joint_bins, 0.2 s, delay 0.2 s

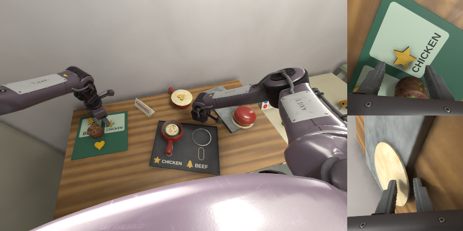R joints 76 34 -123 81 -55 -60 98, 573 -342 31, 57 -58 -59, -41 42 -81, 25. L joints 91 26 -125 61 -59 17 -120, 595 249 69, 0 0 -100, -94 -35 0, 60. Torso joints 851. Base. Camera 127 -16 690, 54 -13 -83, -22 -97 0

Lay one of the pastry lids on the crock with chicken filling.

128 128 128 127 128 129 127 0 128 128 128 128 128 128 128 140 128 128 128 128
